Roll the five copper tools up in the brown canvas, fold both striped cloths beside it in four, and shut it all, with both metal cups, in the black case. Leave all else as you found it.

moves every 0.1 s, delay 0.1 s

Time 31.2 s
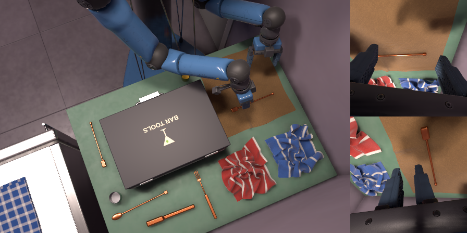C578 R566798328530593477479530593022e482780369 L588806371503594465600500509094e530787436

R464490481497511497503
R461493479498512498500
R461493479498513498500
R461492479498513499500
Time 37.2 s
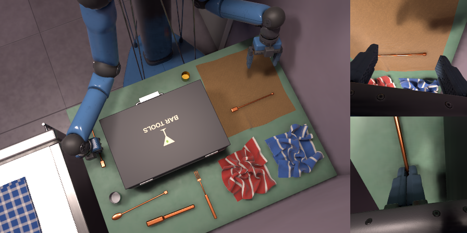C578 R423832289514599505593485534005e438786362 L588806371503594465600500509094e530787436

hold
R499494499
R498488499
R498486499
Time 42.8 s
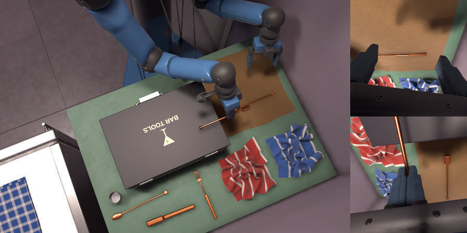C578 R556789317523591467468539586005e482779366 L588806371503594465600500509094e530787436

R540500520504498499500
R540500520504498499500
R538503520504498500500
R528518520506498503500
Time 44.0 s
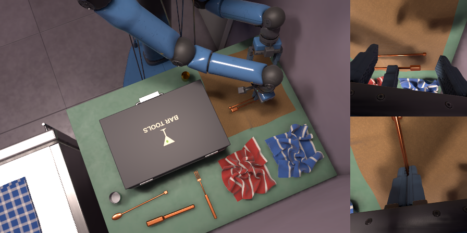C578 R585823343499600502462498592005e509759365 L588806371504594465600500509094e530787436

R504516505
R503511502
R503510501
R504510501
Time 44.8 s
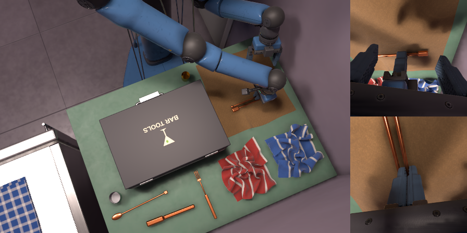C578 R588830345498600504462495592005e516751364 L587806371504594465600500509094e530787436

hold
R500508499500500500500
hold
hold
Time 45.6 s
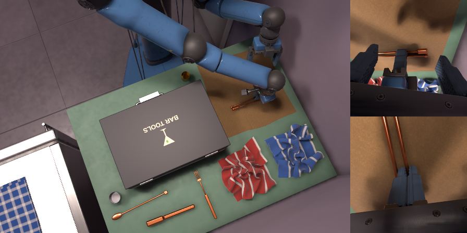C578 R588832345498600504462495592005e516752364 L588806371503594465600500509094e530787436

hold
hold
hold
hold
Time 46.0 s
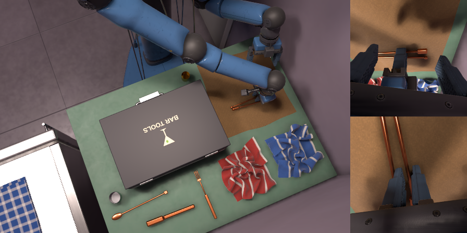C578 R588832345498600504462495592013e516751364 L588806371503594465600500509094e530787436

R500498500
R500485500
R499470499
R495466493497499497500
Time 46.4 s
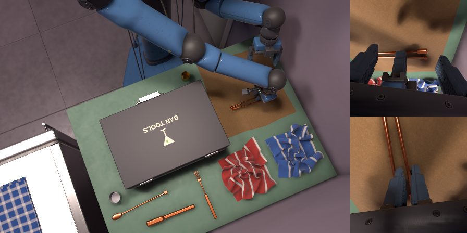C578 R588826345498600504462495592013e513755364 L588806371503594465600500509094e530787436

R490469486494499494503
R486471482493499492505
R485469480492498491500
R484467479491498491508
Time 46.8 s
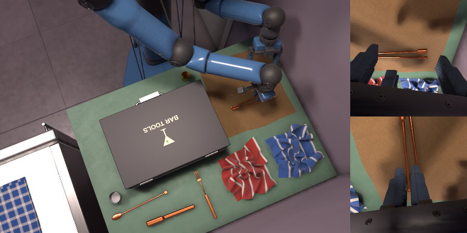C578 R583812338510599494460509591015e502766366 L588806371503594465600500509094e530787436

R484466479490498491500
R484466479490498491500
R485466479491499491500
R481474478493499493500
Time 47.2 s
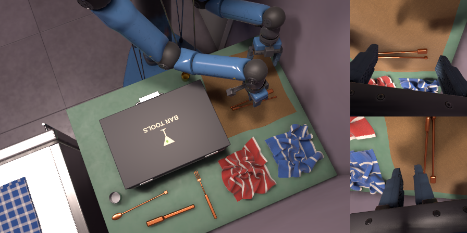C578 R576797329524595481460528587021e493773366 L588806371503594465600500509094e530787436

R474488476496500498500
R468497474497501501503
R467499474498501502500
R467499475498501503500
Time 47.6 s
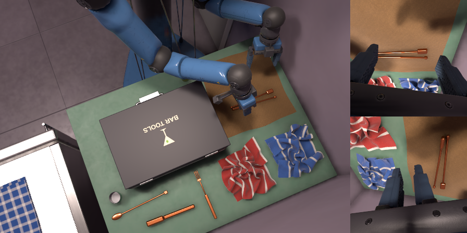C578 R563793318525594476461533586021e486777364 L588806371503594465600500509094e530787436

R467500476498501503500
R468500476499502502503
R467499475499502502500
R467499475498501503500
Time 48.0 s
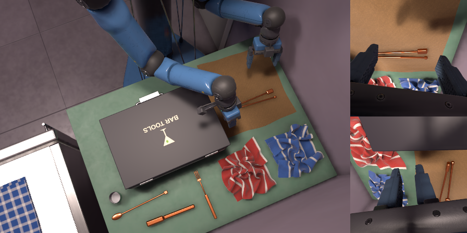C578 R548793307522594473462533586024e479779361 L588806371503594465600500509094e530787436

R468500476498501503500
R468499476498501502500
R467498475498501502500
R467499475498501503500
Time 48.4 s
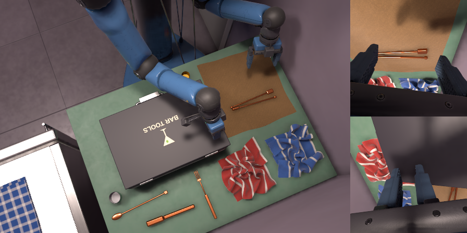C578 R533793296518594471461534586024e473781358 L588806371503594465600500509094e530787436

R468499476498501503500
R468499476499502502500
R468499475499502502500
R467499475498501502500
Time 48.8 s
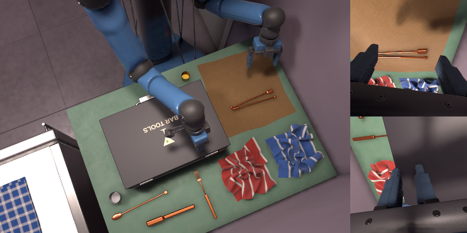C578 R519792285514594469462535586024e468781355 L588806371503594465600500509094e530787436

R468499476498501502500
R468500475499501502500
R468500472
R467501470501500501500
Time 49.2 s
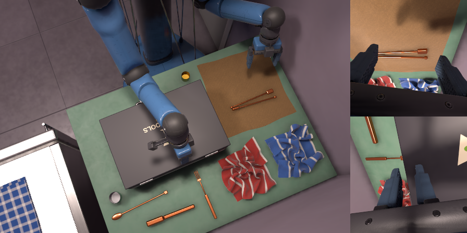C578 R504792273512594467462535586024e464781351 L588806371503594465600500509094e530787436

R467501470
R468501471501500500500
R468501471502500500500
R468501471502500501500
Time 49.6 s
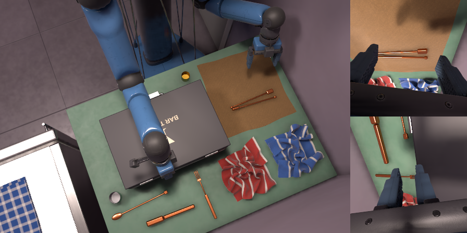C578 R490793260512595470462532586024e460778343 L588806371503594465600500509094e530787436

R468501470
R468501470501500500500
R468501471502500500500
R467500471
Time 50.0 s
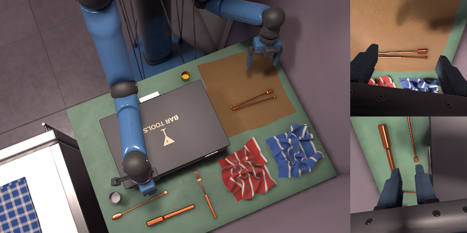C578 R476794246512595473461530587024e455773333 L588806371503594465600500509094e530787436

R467500471501500501500
R468501470501500501500
R468501470501500500500
R474510477502500500500
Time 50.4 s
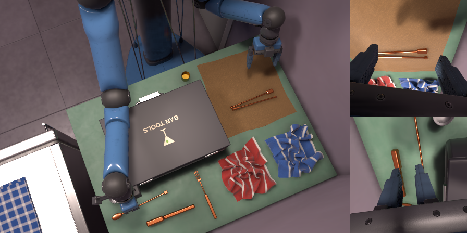C578 R461794233511596475461528588024e449765323 L588806371503594465600500509094e530787436

R485525490504499501500
R492536498506498501500
R494539499506499501500
R494540499505499501500
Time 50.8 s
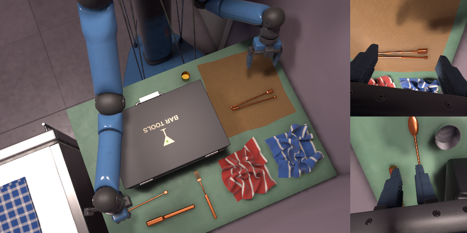C578 R456809230511598483459520589024e447761319 L588806371503594465600500509094e530787436

R494540499505499501500
R496530499504499500500
R498513500502499500500
hold
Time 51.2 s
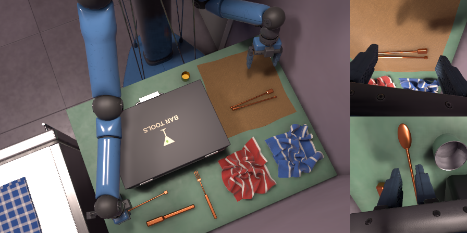C578 R454821229510599490458514589024e446758315 L588806371503594465600500509094e530787436

hold
hold
hold
R501508499
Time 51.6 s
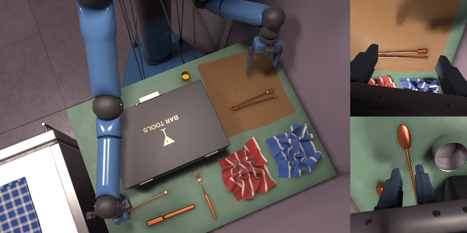C578 R454821230510599489457514589024e446758316 L588806371503594465600500509094e530787436

R503516498
R503518498
R503517498
R502516499
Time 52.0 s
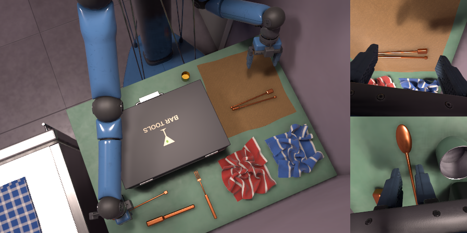C578 R455829229510599489458514589024e447755313 L588806371503594465600500509094e530787436

R500513500
R499507500
hold
hold
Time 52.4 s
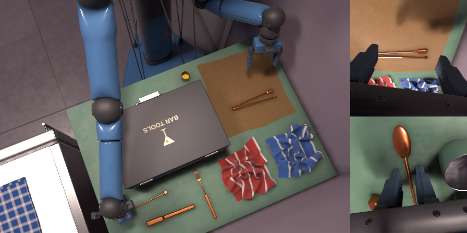C578 R455832229510599489458514589024e447753312 L588806371503594465600500509094e530787436

R500500500500500500476
hold
hold
hold
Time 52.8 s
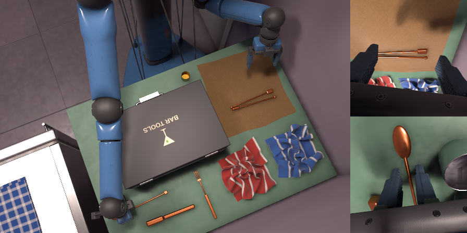C578 R455832229510599489458514589024e447753312 L588806371503594465600500509094e530787436

hold
hold
hold
hold
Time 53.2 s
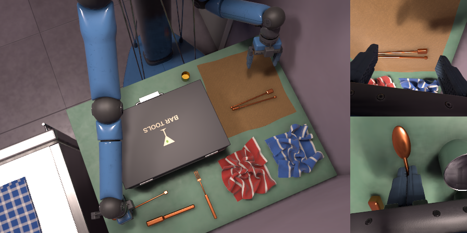C578 R455832229510599489458514589005e447753312 L588806371503594465600500509094e530787436

hold
hold
R499495500
R499489499
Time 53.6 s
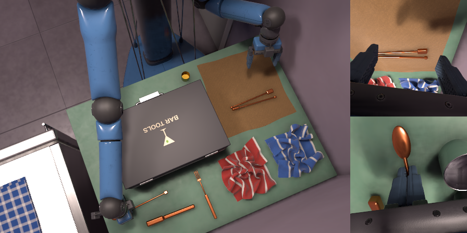C578 R455832229510599489457514589005e447754313 L588806371503594465600500509094e530787436

R499485499
R498483500
R498475500499500499500
R499466500498500498500
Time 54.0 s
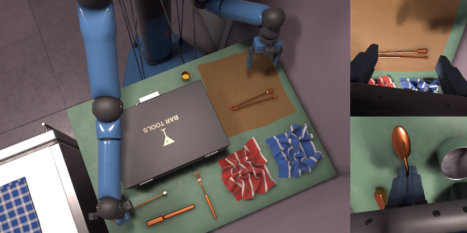C578 R454823228511599488458515589005e446757315 L588806371503594465600500509094e530787436

R499462501497499497500
R499461501497499497500
R499461501497500497500
R499462500497500497500
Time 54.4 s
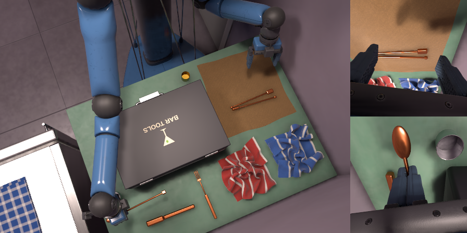C578 R454806229515597483458522588005e445760318 L588806371503594465600500509094e530787436

R499462500498499497500
R502464502498499497500
R513478512497500499500
R525493522497501500500
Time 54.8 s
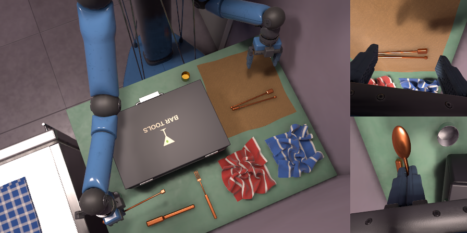C578 R456792231518596479458527587005e445761319 L588806371503594465600500509094e530787436

R532499527497502500500
R532499528
R531499527498501500500
R531499527497501500500
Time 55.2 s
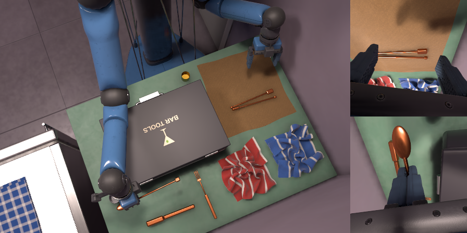C578 R470791243517595475460530586005e451770329 L588806371503594465600500509094e530787436

R531500527497501500500
R531500527498501500500
R531499527498501500500
R531499527498501500500
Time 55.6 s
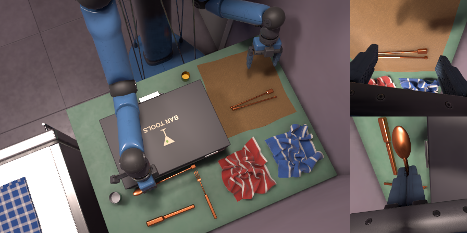C578 R484791255517594470462534586005e457776339 L588806371503594465600500509094e530787436

R531499527497501500500
R531499527497502500500
R531499527498502500500
R531499527498501500500
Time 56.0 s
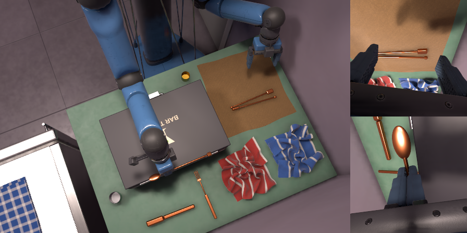C578 R498791267515593466464538585005e461780348 L588806371503594465600500509094e530787436

R531498527497501499500
R531499527
R532499528
R533500529
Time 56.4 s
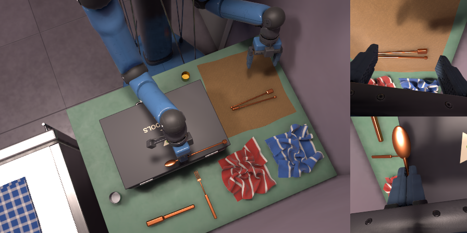C578 R512790279515592463465540585005e465782355 L588806371503594465600500509094e530787436

R534500529501499499500
R534500529502499498500
R533500530
R533500530502499499500
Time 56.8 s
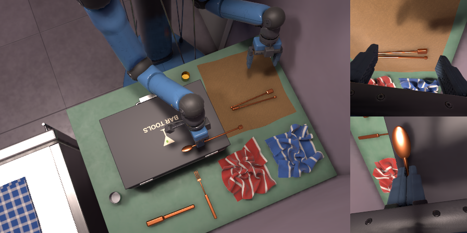C578 R527790292517592464465540585005e470782359 L588806371503594465600500509094e530787436

R534500529502499499500
R534500529501499498500
R533500529501499498500
R533500529502499499500
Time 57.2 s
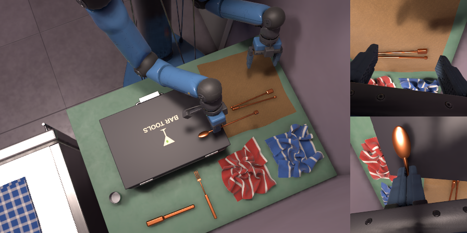C578 R542791305519592466465539585005e476781363 L588806371503594465600500509094e530787436

R533499530502499499500
R534500530502499498500
R534500529
R533500529501499499500
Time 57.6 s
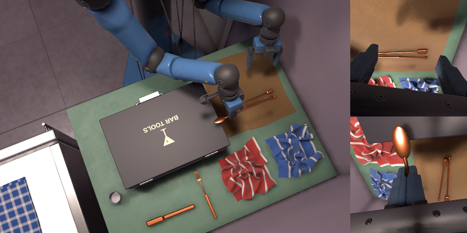C578 R557791319521593469464537586005e484779366 L588806371503594465600500509094e530787436

R533499530502499498500
R531502529
R519516523504500501500
R505531517506500503500
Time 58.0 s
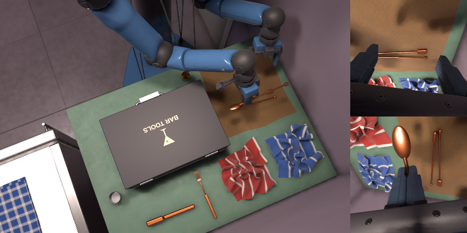C578 R569794331521594472464534587005e490776369 L588806371503594465600500509094e530787436

R499537514506500504500
R498538514506500504500
R499538514506500504500
R499537515506501504500
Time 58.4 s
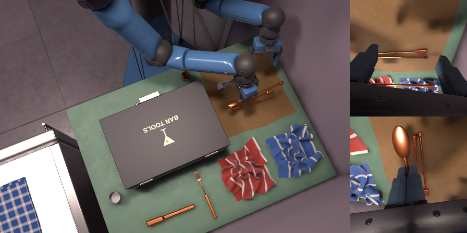C578 R569811337515597481462523590005e488777371 L588806371503594465600500509094e530787436

R499537515506501504500
R499536513506500504500
R499528508504500502500
R500519503
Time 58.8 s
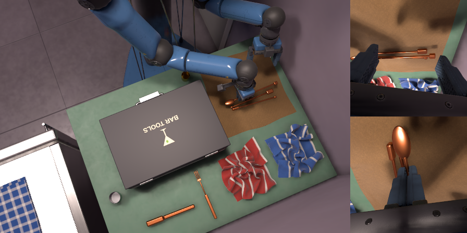C578 R569826342510599489462514591005e487778372 L588806371503594465600500509094e530787436

R500516500
R500515500
R500509500
hold
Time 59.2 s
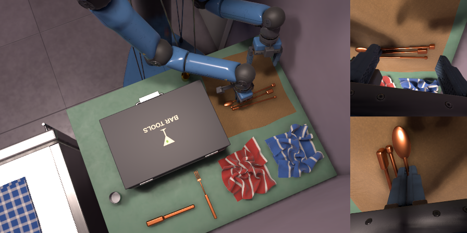C578 R569832342510599489462514592005e487778372 L588806371503594465600500509094e530787436

hold
R499500500500500500510
R499500500500500500508
hold
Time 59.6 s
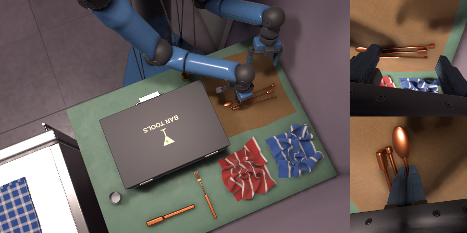C578 R569832342510599489462514591005e487778372 L588806371503594465600500509094e530787436

hold
hold
hold
R501497500
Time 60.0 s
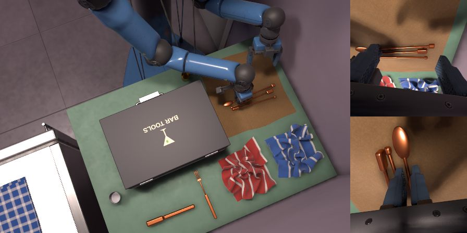C578 R569832342510599489462514592013e487778372 L588806371503594465600500509094e530787436

R501483500
R500468499500500500504
R499465493498502497500
R499468486497504495509
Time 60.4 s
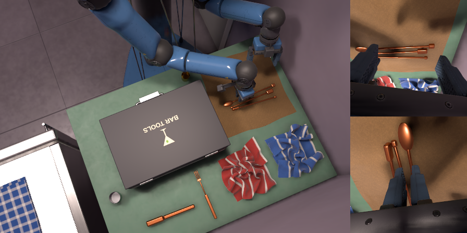C578 R569821341512598487464516592013e487778372 L588806371503594465600500509094e530787436

R499469482496505494500
R499469481496505494505
R499469482496505494500
R500469482495505494504
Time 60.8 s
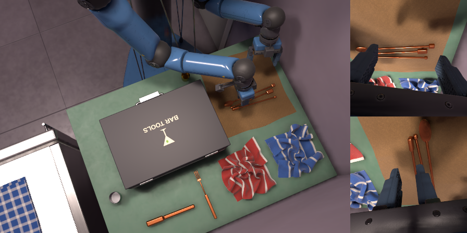C578 R569807333520596480473525593026e486778370 L588806371503594465600500509094e530787436

R499469482496504495500
R498471481496505495500
R492481475497509495500
R484492468500513496500
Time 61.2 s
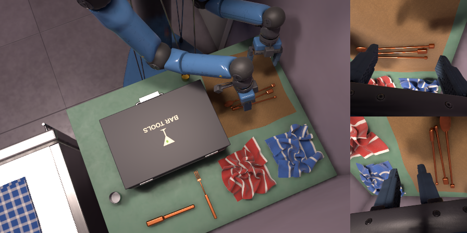C578 R567795324525593473484532593030e486777367 L588806371503594465600500509094e530787436

R481496465501515497500
R481497465501515498500
R482497466500515497500
R482497466500515497500
